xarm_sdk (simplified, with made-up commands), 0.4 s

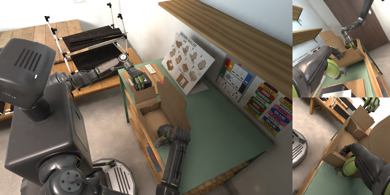R 454 -43 798, 1 -1 -100, -1 100 -1, 46, tips 15 16 124, 24 77 125, 6 77 125, -10 41 66, -21 39 60. L 448 298 894, 12 -57 -81, -17 79 -58, 46, tips 15 -17 124, 24 -77 125, 6 -77 125, -10 -40 66, -22 -39 59. Base. Camera 206 -403 1611, 26 62 -74, 92 -39 -1
right.set_servo_cartesian([454.1, -43.0, 797.7, -179.4, 0.3, -179.5])
right.set_gripper_position(406)
right.move_thumb(15.0, 16.4, 124.4)
right.move_index(23.7, 77.2, 125.4)
right.move_middle(6.2, 77.4, 125.3)
right.move_ring(-10.3, 40.6, 65.8)
right.move_little(-21.0, 39.5, 59.7)
left.set_servo_cartesian([447.6, 297.9, 894.2, -144.3, -0.2, -168.0])
left.set_gripper_position(404)
left.move_thumb(15.3, -16.7, 124.3)
left.move_index(23.5, -77.2, 125.5)
left.move_middle(6.3, -77.4, 125.2)
left.move_ring(-10.3, -39.8, 65.7)
left.move_little(-21.6, -38.8, 59.4)
base.move(0.0, 0.0, 0.0)

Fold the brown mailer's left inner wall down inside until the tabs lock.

right.set_servo_cartesian([452.5, -44.4, 787.5, -178.5, -0.1, -179.6])
right.set_gripper_position(378)
right.move_thumb(14.3, 21.3, 123.6)
right.move_index(24.4, 81.1, 126.1)
right.move_middle(6.2, 77.6, 125.8)
right.move_ring(-10.4, 40.6, 66.3)
right.move_little(-20.8, 39.3, 60.5)
left.set_servo_cartesian([448.0, 264.8, 891.0, -143.2, -0.4, -167.9])
left.set_gripper_position(408)
left.move_thumb(15.3, -15.9, 125.0)
left.move_index(23.5, -77.4, 125.5)
left.move_ring(-10.3, -39.9, 65.7)
left.move_little(-20.9, -38.9, 59.5)
base.move(0.0, -0.1, 0.0)
